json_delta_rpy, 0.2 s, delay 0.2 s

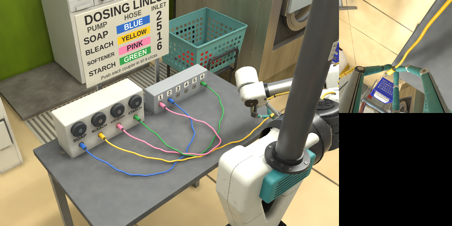R 405 -543 50, -4 -57 -82, 99 6 -9, 7, tips 0 -18 198, 5 4 197, -4 5 198. Base. Camera -304 490 1024, 63 -46 -63, -59 -81 0

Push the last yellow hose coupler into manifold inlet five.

{"arm": {"position": {"x": 22.2, "y": 10.7, "z": 7.7}, "rotation": {"roll": 0.1, "pitch": 0.5, "yaw": 9.2}, "grip": 0.07, "index": {"index_x": 1.6, "index_y": -0.4, "index_z": 0.7}, "middle": {"middle_x": -1.1, "middle_y": -1.2, "middle_z": 0.0}}}
